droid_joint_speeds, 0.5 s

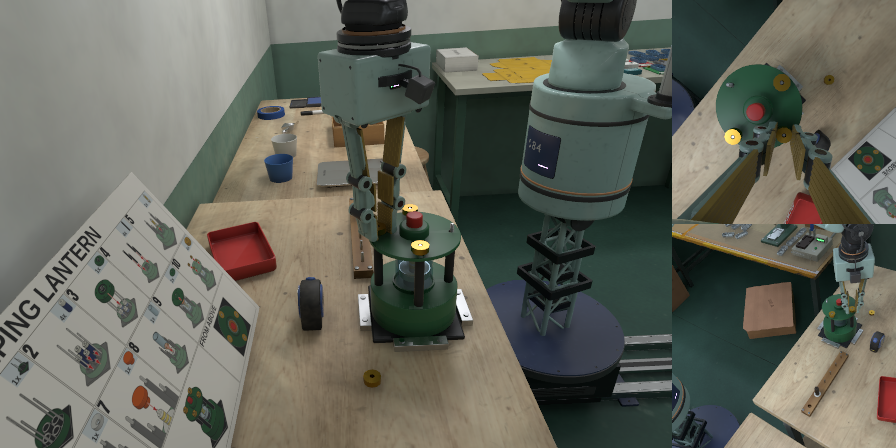R joints -29 46 84 0 50 -76, 807 429 179, 0 0 -100, 96 26 0, 23. Torso joints 233. Base. Camera 1049 998 525, -26 -83 -49, -94 33 -6

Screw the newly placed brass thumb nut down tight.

[0.00, 0.00, 0.00, 0.00, 0.00, 1.54, 1.00, 0.000, 0.000, 0.000, 0.000]
